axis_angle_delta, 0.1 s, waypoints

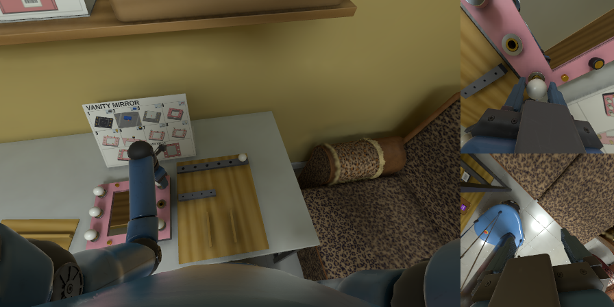R 32 -511 117, 0 0 -100, -40 -92 0, 94. L 468 314 78, 0 0 -100, 51 86 0, 47. Base. Camera 100 3 884, 54 3 -84, 5 -100 0

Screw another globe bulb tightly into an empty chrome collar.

right position: 0.0 0.0 0.0; rotation: -0.45 0.29 0.85 0.5
left position: 0.0 0.0 0.0; rotation: 0.00 0.00 1.00 28.8; gripper: 4.1
base: 0.0 0.0 0.0
